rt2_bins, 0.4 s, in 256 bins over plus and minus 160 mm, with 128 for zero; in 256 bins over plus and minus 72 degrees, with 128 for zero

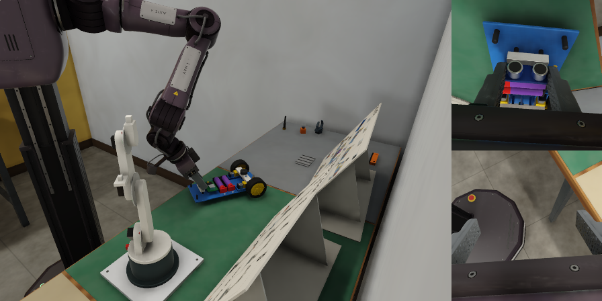R 321 -80 146, -9 63 -77, 99 15 0, 110. L 249 455 59, 1 51 -86, -100 0 0, 45. Base. Camera 966 249 546, -83 34 -45, 38 93 0

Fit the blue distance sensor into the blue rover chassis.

0 128 128 128 128 128 128 0 128 128 120 128 128 128 172 128 128 128
